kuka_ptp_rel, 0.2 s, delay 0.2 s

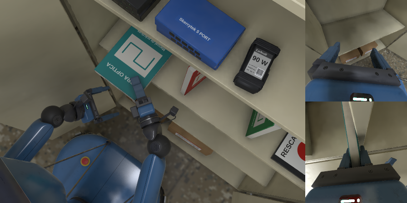R joints -21 -17 119 73 -36 -159, 436 60 871, 56 83 0, 0 0 -100, 26. L joints 0 -41 126 42 -39 122, 350 124 717, 74 -42 -53, -54 -83 -10, 94. Torso joints 534. Camera 233 -156 1870, 18 13 -98, 59 -81 0

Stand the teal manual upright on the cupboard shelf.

R: PTP_REL {A1 -1.05, A2 -0.13, A3 2.88, A4 -6.08, A5 0.61, A6 7.76}
R: GRIP(0.0)
